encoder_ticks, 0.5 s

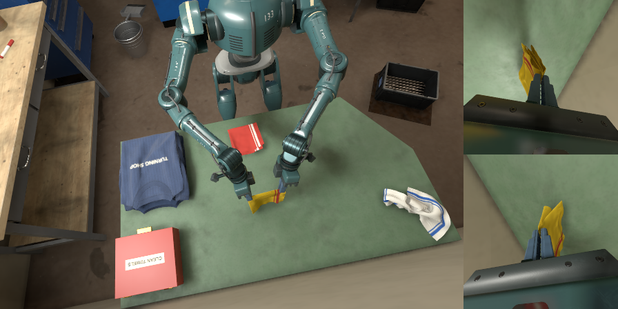R joints 83 23 -84 59 77 -64 -54, 680 -131 971, 40 19 -90, -91 2 -41, 4. L joints 90 3 -101 46 89 -58 -47, 675 -6 975, 40 -20 -90, 91 -1 40, 4. Torso joints 424. Base. Camera 871 -159 1843, -39 -1 -92, 18 98 -8
2988,2304,1095,2716,2924,1324,1431,4,3077,2078,901,2572,3065,1393,1513,4,424,0,0,2048

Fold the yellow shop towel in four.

2989,2304,1094,2716,2923,1323,1433,6,3078,2080,900,2575,3064,1393,1514,6,424,0,-22,2048
